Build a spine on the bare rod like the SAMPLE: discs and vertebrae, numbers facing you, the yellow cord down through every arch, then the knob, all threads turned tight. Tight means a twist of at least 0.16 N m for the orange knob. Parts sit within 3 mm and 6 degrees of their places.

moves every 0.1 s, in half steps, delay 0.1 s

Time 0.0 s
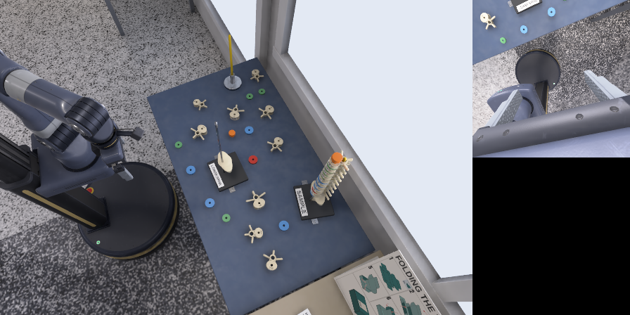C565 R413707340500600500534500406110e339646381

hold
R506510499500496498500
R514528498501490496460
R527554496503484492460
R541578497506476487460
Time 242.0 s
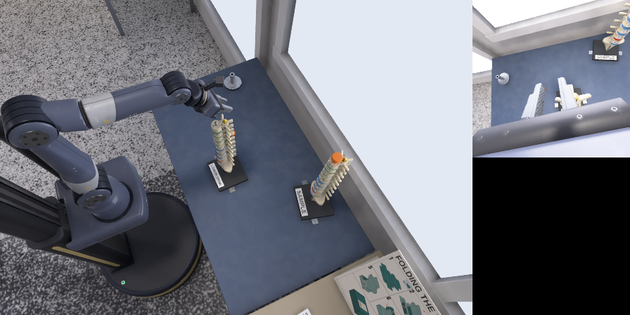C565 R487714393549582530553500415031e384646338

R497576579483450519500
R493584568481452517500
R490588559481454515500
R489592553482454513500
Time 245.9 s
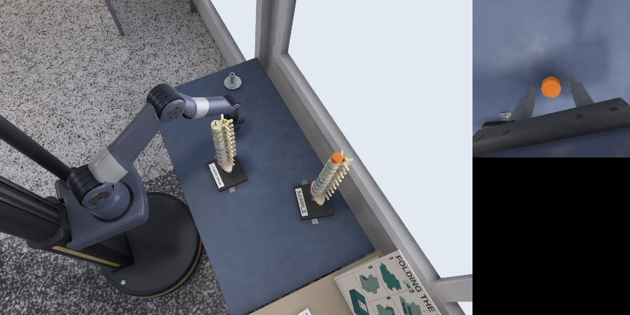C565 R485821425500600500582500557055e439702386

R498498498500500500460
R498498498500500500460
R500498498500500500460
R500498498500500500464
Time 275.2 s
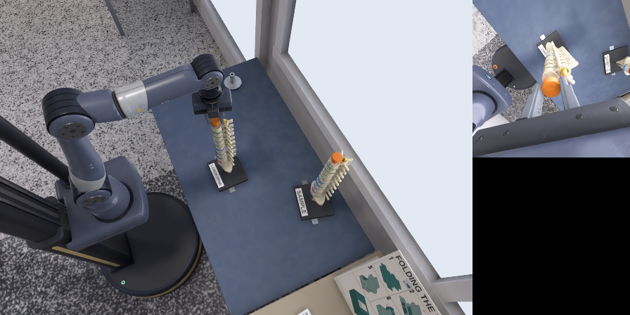C565 R477715377500600500600500502030e400650344

R500500500500610498500
R500500500500610498500
R500500500500610498500
R500500500500608498500
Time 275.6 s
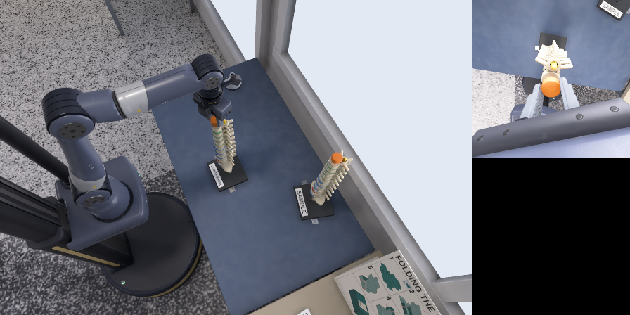C565 R477715378500600500570500429030e400650344

R500500500500608498500
R500500498500608498500
R500500498500606498500
R500500498500610500500
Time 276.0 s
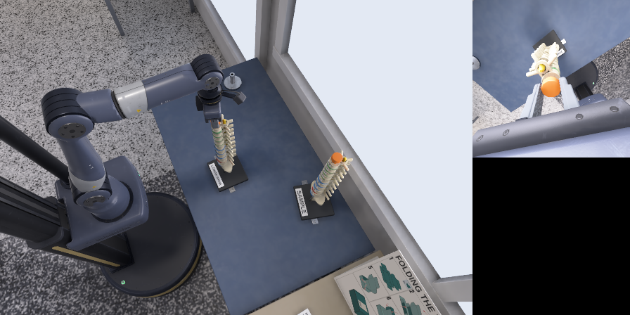C565 R477715378500600500497500400030e399650344

R500500498500608500500
R500500498500610500500
R500500498498608500500
R500500498500608500500
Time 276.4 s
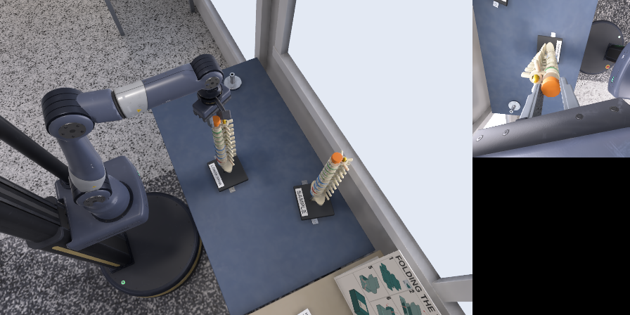C565 R477716378500600500426500433030e400650344

R500500498500608500500
R498500498500608500500
R498500498500608500500
R498500498500610500500
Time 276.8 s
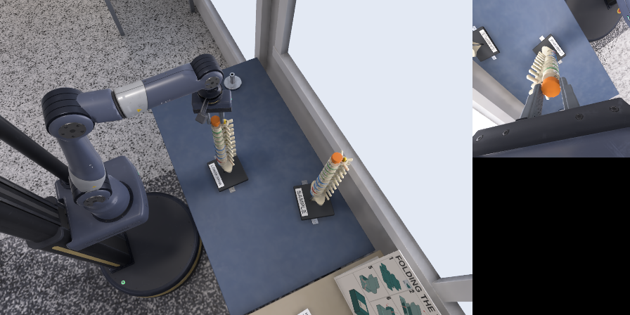C565 R477716378500600500400500507030e400650344

R498500498500608500500
R498500498500600500500
R498500498500562500500
R498500498500524500500
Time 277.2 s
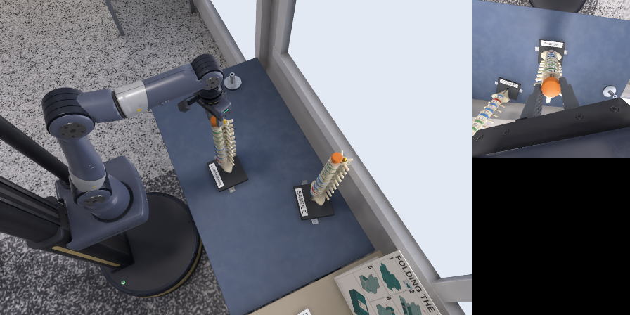C565 R477716378500600500432500573030e400650344

R498500498500504500500
hold
R498500498500500500510
R498500498500500500509
hold
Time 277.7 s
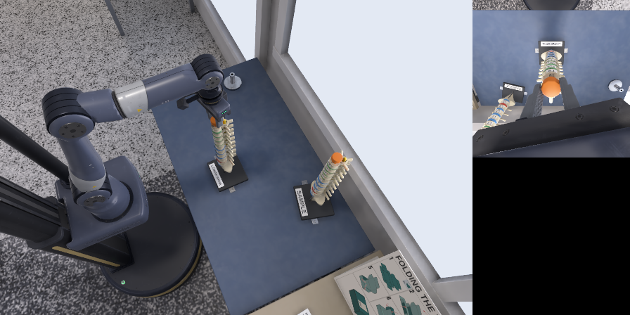C565 R477716378500600500435500576030e400650344

hold
R500498500500492500500
R500498500500454500500
R498500498500412500500
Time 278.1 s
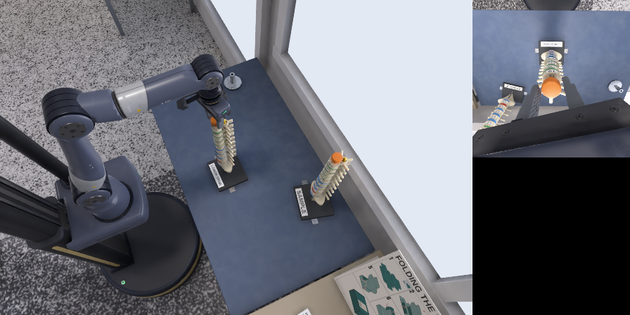C565 R477716378500600500433500575039e400650344

R498500498500392500500
R500498498500388500500
R500498500500386500500
R498500498500388500500
